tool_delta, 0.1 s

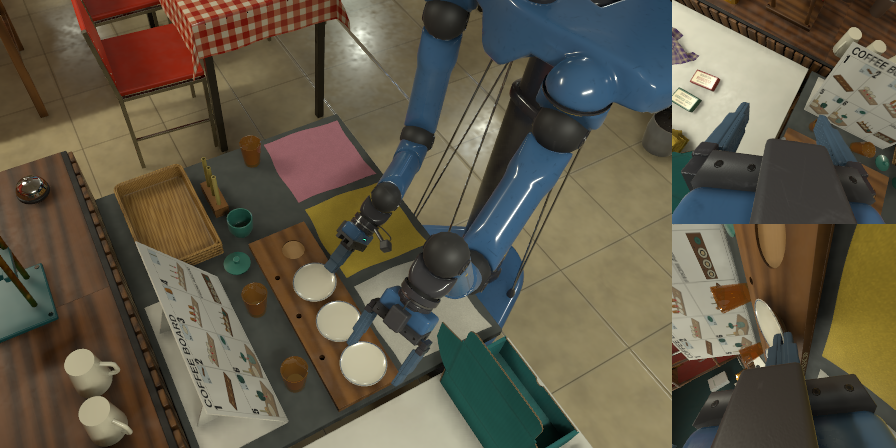R 26 1284 811, -59 59 -55, 43 81 40, 2. L 99 972 429, -47 74 -48, -72 0 70, 94. Base. Camera 2130, 2 81 59, 100 -3 0

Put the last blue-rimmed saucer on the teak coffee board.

R501504502500500500498 L500500500 B500500500
